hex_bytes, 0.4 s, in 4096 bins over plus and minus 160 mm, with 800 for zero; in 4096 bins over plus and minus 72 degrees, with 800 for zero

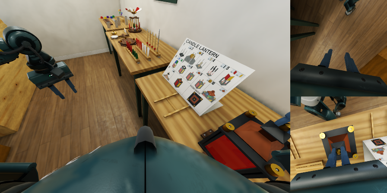R 345 220 101, -16 98 -8, -42 1 91, 15. L -338 307 293, 0 100 -1, -70 0 -72, 40. Base. Head 0 49. Camera 489, 0 75 66, 100 0 0

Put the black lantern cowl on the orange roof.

7F97FF822800800800FF6800800800800800800A24800800800800800
